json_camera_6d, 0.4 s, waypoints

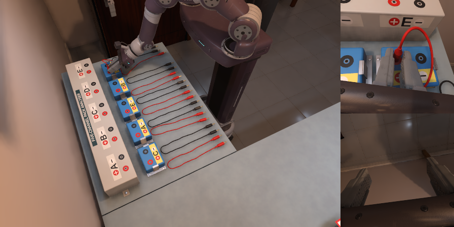R -337 -589 1266, 0 54 84, 43 76 -49, 94. L -291 -221 1102, -80 47 37, -24 -81 53, 16. Base. Camera 870, 0 -54 -84
{"right": {"position": [-0.337, -0.589, 1.266], "rotation": [0.901, -0.364, 0.238, 0.435, 0.756, -0.489], "gripper": 0.094}, "left": {"position": [-0.291, -0.221, 1.102], "rotation": [-0.555, -0.338, -0.760, -0.235, -0.812, 0.534], "gripper": 0.016}, "base": [0.000, 0.000, 0.000]}

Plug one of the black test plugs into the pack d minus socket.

{"right": {"position": [-0.337, -0.589, 1.266], "rotation": [0.900, -0.363, 0.239, 0.435, 0.757, -0.488], "gripper": 0.094}, "left": {"position": [-0.285, -0.224, 1.100], "rotation": [-0.560, -0.335, -0.758, -0.235, -0.813, 0.533], "gripper": 0.025}, "base": [0.000, 0.000, 0.001]}
